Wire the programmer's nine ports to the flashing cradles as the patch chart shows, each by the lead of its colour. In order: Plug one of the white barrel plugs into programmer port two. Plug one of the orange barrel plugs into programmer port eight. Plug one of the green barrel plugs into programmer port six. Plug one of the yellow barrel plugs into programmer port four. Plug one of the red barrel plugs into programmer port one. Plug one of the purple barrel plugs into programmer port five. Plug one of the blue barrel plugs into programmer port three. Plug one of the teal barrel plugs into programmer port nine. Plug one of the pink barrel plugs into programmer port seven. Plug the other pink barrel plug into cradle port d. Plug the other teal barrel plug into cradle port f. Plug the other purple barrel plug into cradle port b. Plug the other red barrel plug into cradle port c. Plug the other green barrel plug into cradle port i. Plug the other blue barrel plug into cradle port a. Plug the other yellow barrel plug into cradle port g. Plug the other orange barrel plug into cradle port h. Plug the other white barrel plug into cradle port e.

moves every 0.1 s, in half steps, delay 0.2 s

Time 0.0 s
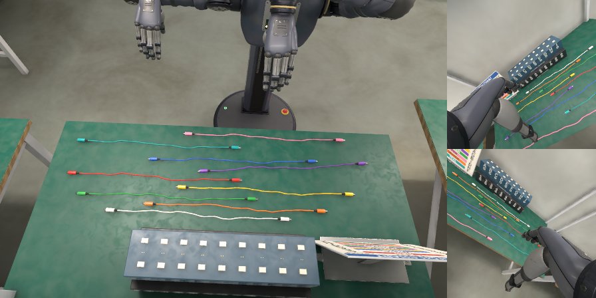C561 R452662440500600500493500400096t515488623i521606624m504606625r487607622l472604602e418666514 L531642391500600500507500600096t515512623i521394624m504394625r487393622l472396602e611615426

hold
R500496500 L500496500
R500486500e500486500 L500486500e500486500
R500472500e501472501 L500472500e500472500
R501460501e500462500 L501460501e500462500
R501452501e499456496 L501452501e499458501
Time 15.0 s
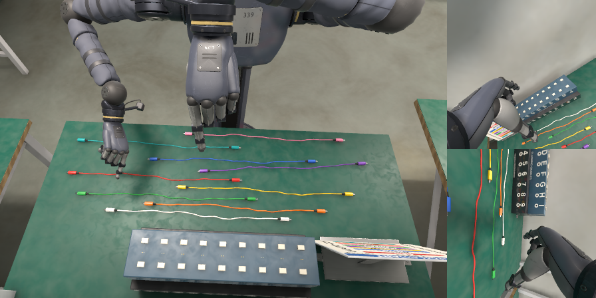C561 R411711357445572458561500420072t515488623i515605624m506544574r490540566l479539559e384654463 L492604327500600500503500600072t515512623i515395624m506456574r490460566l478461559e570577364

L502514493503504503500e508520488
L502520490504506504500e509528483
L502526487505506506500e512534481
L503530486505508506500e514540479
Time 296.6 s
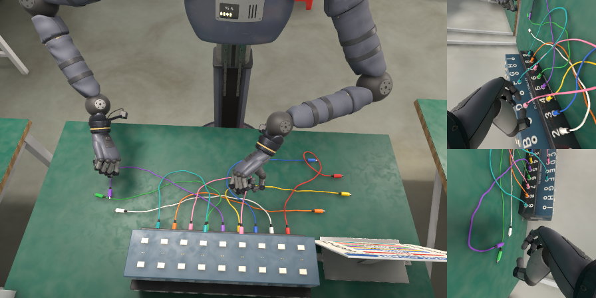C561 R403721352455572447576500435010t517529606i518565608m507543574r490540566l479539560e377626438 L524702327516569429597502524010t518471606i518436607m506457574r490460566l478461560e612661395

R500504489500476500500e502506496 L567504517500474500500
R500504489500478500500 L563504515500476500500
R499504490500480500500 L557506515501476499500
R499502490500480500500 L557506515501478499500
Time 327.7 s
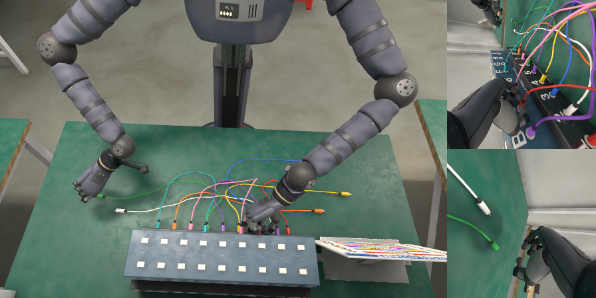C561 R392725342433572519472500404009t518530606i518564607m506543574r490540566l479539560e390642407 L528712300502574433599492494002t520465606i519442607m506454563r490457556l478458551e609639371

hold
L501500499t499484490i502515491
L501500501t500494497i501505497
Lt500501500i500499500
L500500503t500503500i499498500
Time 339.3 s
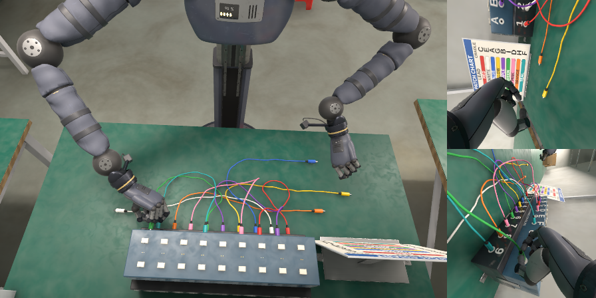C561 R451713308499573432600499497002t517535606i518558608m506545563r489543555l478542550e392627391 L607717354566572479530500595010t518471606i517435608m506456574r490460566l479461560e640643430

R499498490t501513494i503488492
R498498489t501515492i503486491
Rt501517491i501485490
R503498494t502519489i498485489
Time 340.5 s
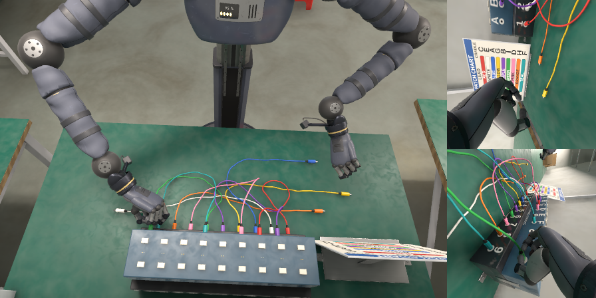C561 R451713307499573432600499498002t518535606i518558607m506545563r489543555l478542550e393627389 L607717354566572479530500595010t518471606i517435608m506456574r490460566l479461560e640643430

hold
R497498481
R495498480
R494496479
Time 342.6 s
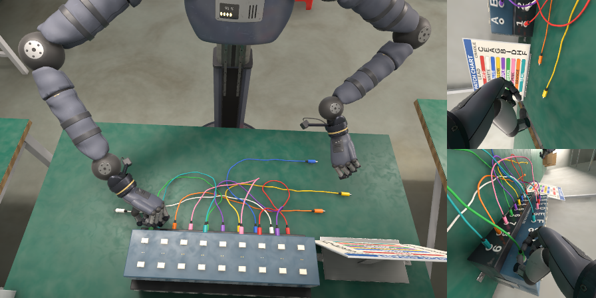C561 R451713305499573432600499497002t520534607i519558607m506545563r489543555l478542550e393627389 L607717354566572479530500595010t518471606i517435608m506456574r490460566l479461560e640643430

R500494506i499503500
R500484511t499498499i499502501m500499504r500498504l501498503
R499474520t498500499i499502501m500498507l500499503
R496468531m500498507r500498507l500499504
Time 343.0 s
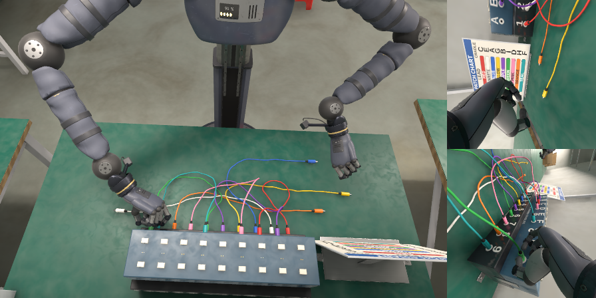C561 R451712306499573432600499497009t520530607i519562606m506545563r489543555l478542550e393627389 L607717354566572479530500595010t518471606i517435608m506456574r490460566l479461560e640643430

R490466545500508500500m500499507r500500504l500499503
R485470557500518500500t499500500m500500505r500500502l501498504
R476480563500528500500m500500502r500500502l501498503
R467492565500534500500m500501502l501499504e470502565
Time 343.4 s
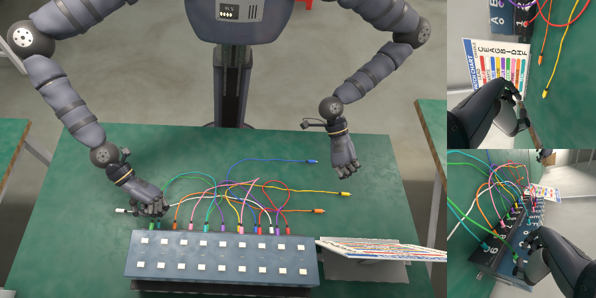C561 R450706312497573432600499495009t518530606i518564607m506543570r490541562l478540555e388621394 L607717354566572479530500595010t518471606i517435608m506456574r490460566l479461560e640643430

R463502561500536500500r500500502l501500502e478510561
R462506551500536500500r500500502
R460512545501536501500l500500501
R459514541499536501500l500500501
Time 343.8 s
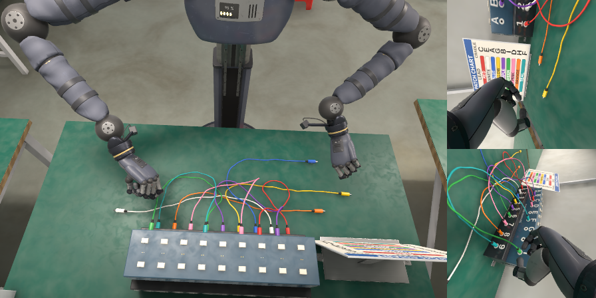C561 R443703325481573434596499472009t518530606i518564607m506543574r490541564l479539559e381621407 L607717354566572479530500595010t518471606i517435608m506456574r490460566l479461560e640643430

R459516541499536501500r500499501
R457516539500536500500 L499500501
R457516536500538500500 L490506512500496500500
R457518536499538501500 L479512525500492500500
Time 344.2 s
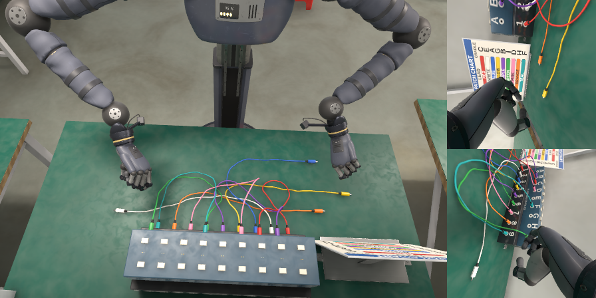C561 R433706335464573442585500447009t518530606i518564607m506544574r490541566l479539560e379623416 L607717354566572479530500595010t518471606i517435608m506456574r490460566l479461560e640643430

R457518536500536503500 L472516537500486500500
R457518536501536501500 L465518545500482500500
R456518538500536500500 L461522549500480500500
R454516539500536500500 L461522546499478499500
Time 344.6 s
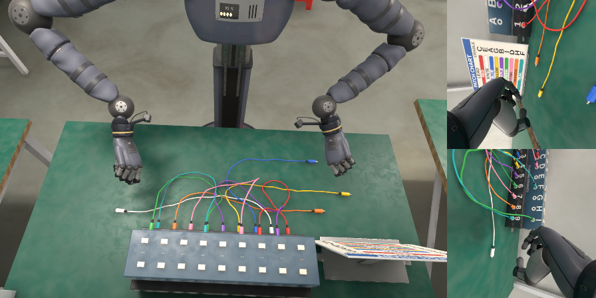C561 R423710343449573454567500426009t518530606i518564607m506544574r490540566l479539560e378625420 L603719358567572483525500597010t518471606i517435608m506456574r490460566l479461560e637648431

R454516542501536501500 L463520548501480499500
R454516545500536503500 L464518544501482499500
R457516545499534501500 L473516536500486500500
R461514541500530500500 L480512526500492500500
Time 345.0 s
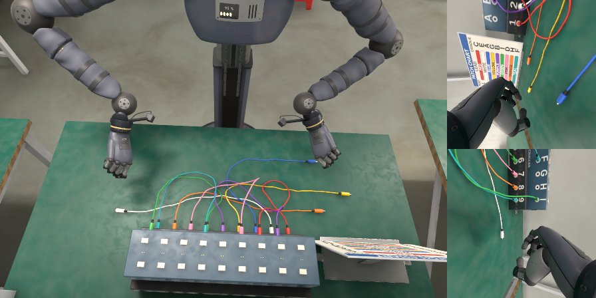C561 R413714352439573469545500411009t518530606i518564607m506544574r490540566l479539560e378626422 L595723369569572493510500600010t518471606i517435608m506456574r490460566l479461560e629658435

R469510534501522501500e499496501 L490506512500496500500
R478506526501514501500
R488502514500508500500
L500500500
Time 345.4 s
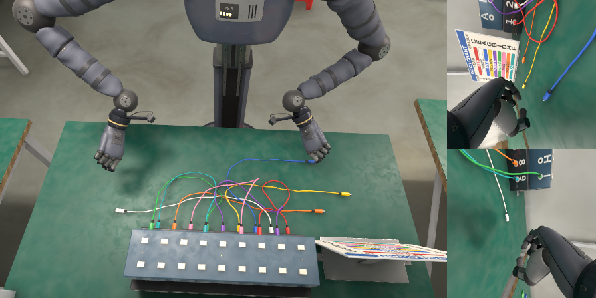C561 R404717362433572483525500403009t518530606i518564607m506544574r490540566l479539560e378626424 L590726375569572498503500600010t518471606i517435608m506456574r490460566l479461560e624663438

hold
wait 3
L501500501
hold
hold
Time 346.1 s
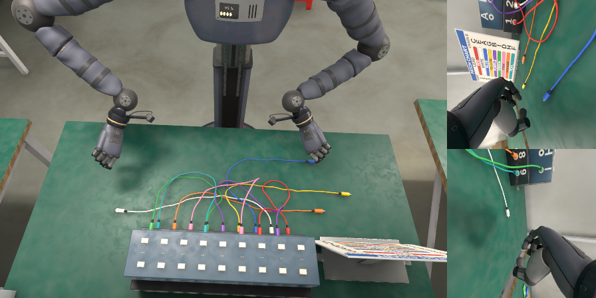C561 R403717363433572485521500402009t518530606i518564607m506544574r490540566l479539560e378626424 L590726375569572498502500600010t518471606i517435608m506456574r490460566l479461560e624663438

hold
L492516497
L485534495
L482546495500502500500e476522492
L483548496e478520491
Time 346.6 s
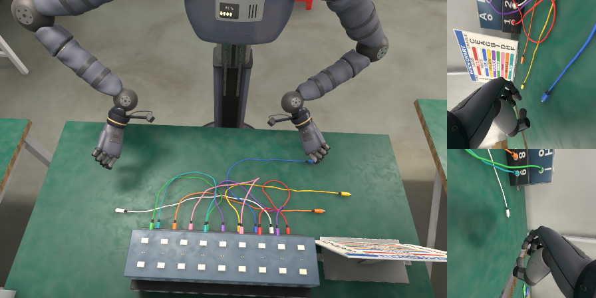C561 R403717363433572485522500402009t518530606i518564607m506544574r490540566l479539560e378626424 L589728375569572498502500600010t518471606i517435608m506456574r490460566l479461560e623664438

L489544497500502500500
L494536500
L497532500
L500530500
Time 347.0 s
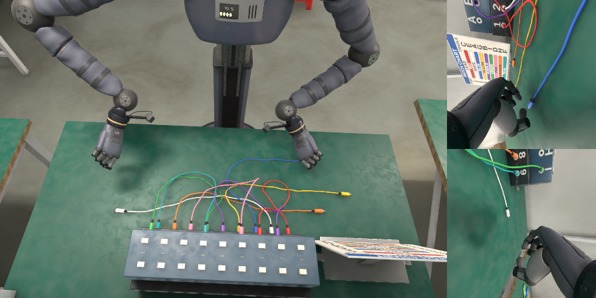C561 R403717363433573485522500402009t518530606i518564607m506544574r490540566l479539560e378626424 L587738374570572498504500600010t518471606i517435608m506456574r490460566l479461560e618668437

L500524500
L500516500
L500508500
hold
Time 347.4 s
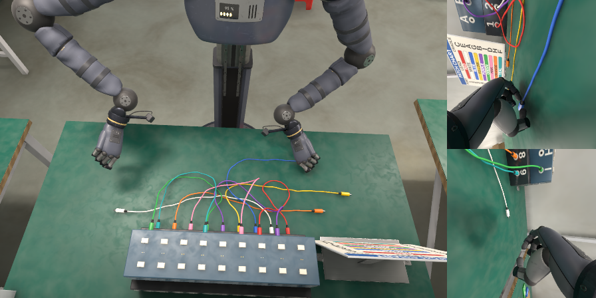C561 R403717363433573485522500402009t518530606i518564607m506544574r490540566l479539560e378626424 L586744374570572498504500600010t518471606i517435608m506456574r490460566l479461560e615670437

hold
L500506500t500496500i500504500
L500508500i501505500
L499512501t501496500
Lt501497500i501505500
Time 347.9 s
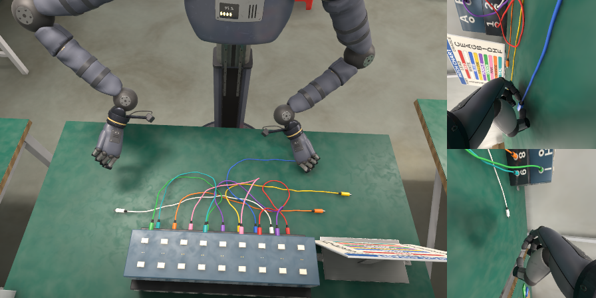C561 R403717363433572485522500402009t518530606i518564607m506544574r490540566l479539560e378626424 L586744374570572497504500600009t517470606i518436608m506456574r490460566l479461560e615670437

L498514507
L498516507i501505500
L498516507t501498500
hold
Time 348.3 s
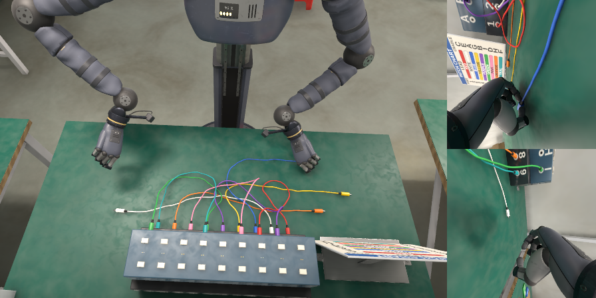C561 R403717364433573485522500402009t518530606i518564607m506544574r490540566l479539560e378626424 L587744373570572497503501600004t517466606i518439608m506456574r490460566l479461560e615670437

Lt501503500
Lt501498499i501504499l500500499
Lt502489494i502512494m500500497r500499498l500500498
Lt503480489i504518489r500500497l500500497
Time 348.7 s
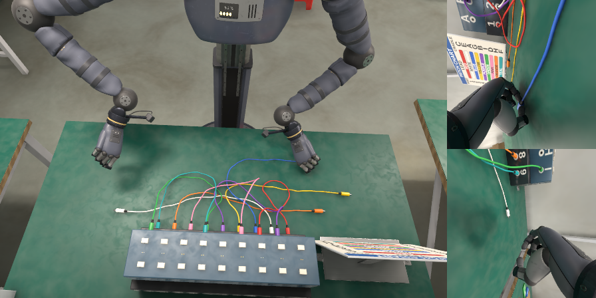C561 R403717364433573485522500402009t518530606i518564607m506544574r490540566l479539560e378626424 L587744373569572496503502600003t517466606i518440607m506456574r490460566l479461560e615670437

Lt503480489i504520488m500500497r500500497l501500497
L497516508t503480488m500500497r500500497
Lm500500497r500500497l501499498
Lm500500497r500500497l500500498
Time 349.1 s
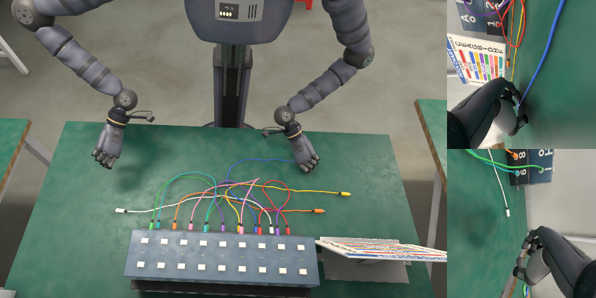C561 R403717364433573485522500402009t518530606i518564607m506544574r490540566l479539560e378626424 L587744373569572497503502600001t517464605i518440607m506456571r490460563l479461557e615670436

Lm500500497r500500497l500500498
L501502499500500500500m500500497l500500498
L500506503503500500500m500500497r500499497l500499498
L498510507504502499500
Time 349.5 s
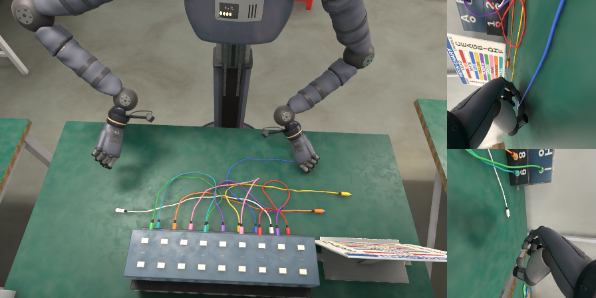C561 R403717364433573485522500402009t518530606i518564607m506544574r490540566l479539560e378626424 L587744373569572497503502600001t517463605i518440607m506456567r490460559l479461554e615670436

L498506510i504520487m500499498l500499498
L497498508
L498482504r499499499l500499499
L499464496501502499500t503482488i504519488m500499499l500499499
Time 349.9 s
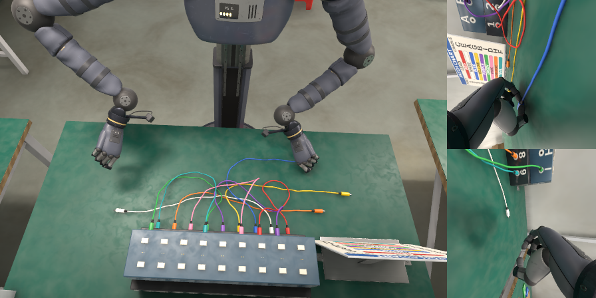C561 R403717363433573485522500402009t518530606i518564607m506544574r490540566l479539560e378626424 L586744373569572497504501600001t517464606i518440608m506456564r490459557l478459552e615670437

L495452488501512499500t502486491i503515491m500499498
L492446483500524500500t501490494i502511494r500499498l500499499
L490446474500532500500t500492495i501509495r500499499
L484448468500536500500r500498499
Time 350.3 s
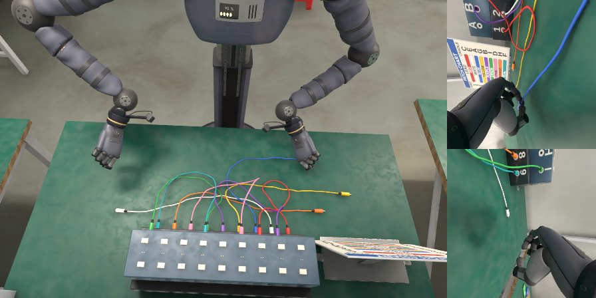C561 R403717363433572485522500402009t518530606i518564607m506544574r490540566l479539560e378626424 L585736372569572493510500599002t518464606i519441608m506454562r490458556l478458551e618668437

L482454462500536500500m500501501r500499500
L480460461500536500500t501490494i502510494
L479466459501536501500e531466469
L480468461501536501500l500500501e531464469
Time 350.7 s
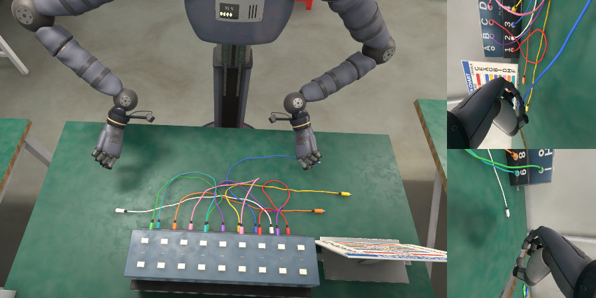C561 R403717363433572485522500402009t518530606i518564607m506544574r490540566l479539560e378626424 L582725364565572476535500594002t518464606i518441608m506455562r490457555l478458550e626662433

L482470460500538500500t501488493i502512493e528464471
L480472461500538500500t501486491i503514491
L480474461500536503500t502484490i504516490
L479474459500536503500t502482488i504518488
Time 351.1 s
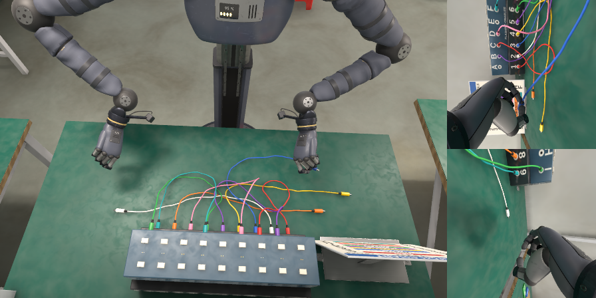C561 R403717363433572485522500402009t518530606i518564607m506544574r490540566l479539560e378626424 L577718355556572459560499580001t518464606i518441608m506455562r490457555l478458551e632655427

L479474459501538501500t502480486i504520486
L479476459500538500500
L481478458500536500500t502478486i504521486
L479480457501536501500
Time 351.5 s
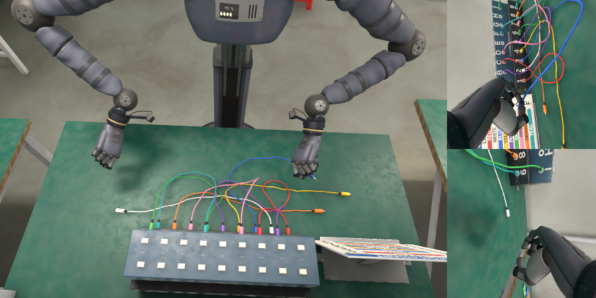C561 R403717363433572485522500402009t518530606i518564607m506544574r490540566l479539560e378626424 L572713346542572446579499561001t518464606i519441608m506455562r490457555l478458551e637648422

L478478455501538501500
L478480455501538501500
L477482454500536503500t504479486i504522484
L475484449500536503500
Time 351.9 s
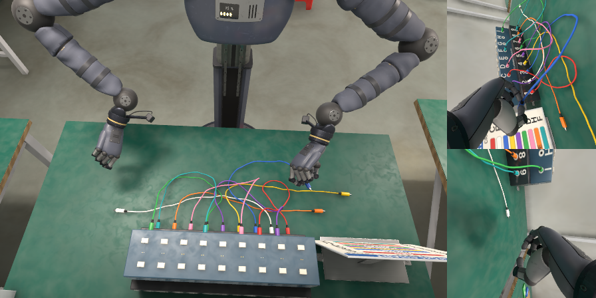C561 R403717363433572485522500402009t518530606i518564607m506544574r490540566l479539560e378626424 L567708336526573436593499537001t516463606i519441609m506455562r490457555l478458551e639641415

L473484446501538501500
L470486443501536501500
L471490445500532500500
L474494448500526500500
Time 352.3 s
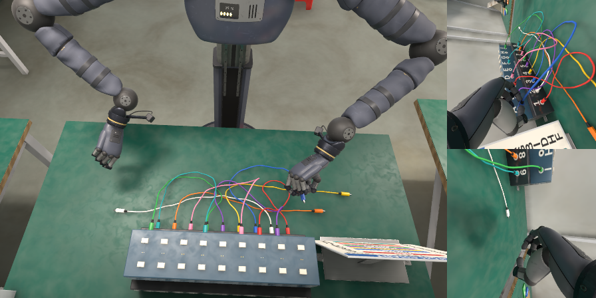C561 R403717363433572485522500402009t518530606i518564607m506544574r490540566l479539560e378626424 L560705325507573432599500510001t516464606i519441609m506455562r490457555l478458551e638634403

L479498454500516500500
L485500465t504481487i504520485
L489502483t503485491i503517489m500499499l501500499
Lt503489494i502513492r500499499
